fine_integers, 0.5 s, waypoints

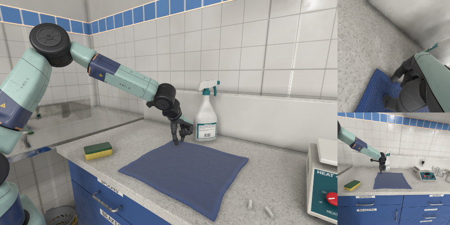R 234 583 906, 0 0 -100, 1 100 0, 16, tips 15 25 124, 15 69 125, 6 43 74, -10 40 66, -22 39 60. Camera 634 -13 1202, -59 77 -23, 80 61 -1
23435,58305,90626,-109,-31393,-59,1623,1486,2475,12415,1534,6864,12513,607,4331,7448,-1006,4031,6625,-2161,3925,5953

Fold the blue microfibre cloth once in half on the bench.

23366,57473,90320,-88,-31393,-59,761,1498,2979,12400,1543,6211,12525,602,4336,7463,-1012,4036,6560,-2117,3926,5917
